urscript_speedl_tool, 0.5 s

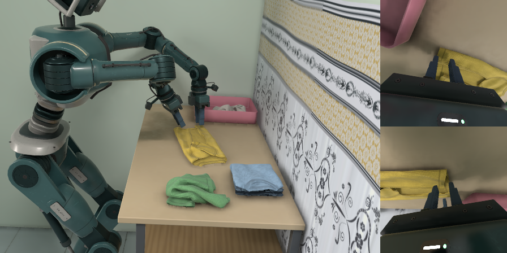R -3 606 1576, 46 88 12, -39 8 92, 26. L 78 609 1616, 9 99 -5, 39 -8 -92, 26. Base. Camera 646, 2 37 93, 100 -6 0

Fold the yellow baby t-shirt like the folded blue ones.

speedl(in_tool([0.013, 0.000, 0.028, 0.00, 0.00, 0.00]), a=5) # right
rq_move(195) # right
speedl(in_tool([-0.001, -0.003, 0.031, 0.00, 0.00, 0.00]), a=5) # left
rq_move(194) # left
set_base([0.000, 0.000, 0.000])
